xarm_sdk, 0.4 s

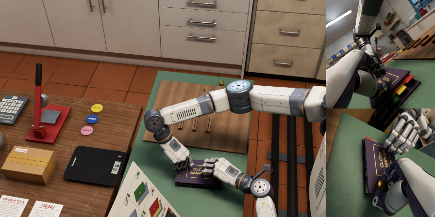R 560 -196 26, 0 0 -100, -90 44 0, 7, tips 18 32 106, 19 61 107, 6 45 63, -10 43 56, -22 41 51. L 445 -178 49, 63 -30 -71, -64 31 -70, 14, tips 15 -34 124, 21 -62 126, 4 -62 125, -12 -63 122, -28 -65 109. Base. Camera 378 761 1304, 17 -69 -71, -98 -20 -4
right.set_servo_cartesian([560.3, -195.6, 26.1, -179.9, 0.1, -115.8])
right.set_gripper_position(58)
right.move_thumb(17.9, 31.8, 106.1)
right.move_index(18.7, 61.4, 107.0)
right.move_middle(6.3, 45.2, 62.8)
right.move_ring(-10.0, 43.3, 55.7)
right.move_little(-21.8, 41.5, 50.6)
left.set_servo_cartesian([444.9, -177.8, 49.1, -135.4, 0.4, -115.7])
left.set_gripper_position(121)
left.move_thumb(14.7, -33.5, 123.7)
left.move_index(21.0, -62.4, 125.8)
left.move_middle(4.1, -61.9, 125.3)
left.move_ring(-12.5, -63.1, 121.7)
left.move_little(-27.5, -64.6, 109.2)
base.move(0.0, 0.0, 0.0)

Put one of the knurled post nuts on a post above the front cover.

right.set_servo_cartesian([562.5, -198.5, 23.0, -179.8, 0.1, -158.3])
right.set_gripper_position(0)
right.move_thumb(18.7, 39.9, 102.0)
right.move_index(20.0, 52.4, 103.1)
right.move_middle(6.3, 44.4, 63.3)
right.move_ring(-10.4, 42.7, 55.7)
right.move_little(-21.2, 41.0, 51.5)
left.set_servo_cartesian([446.1, -178.8, 37.7, -136.1, 0.6, -115.7])
left.set_gripper_position(362)
left.move_thumb(16.8, -6.9, 126.5)
left.move_index(21.0, -62.6, 125.9)
left.move_ring(-12.5, -63.7, 121.8)
base.move(0.0, -0.1, 0.0)
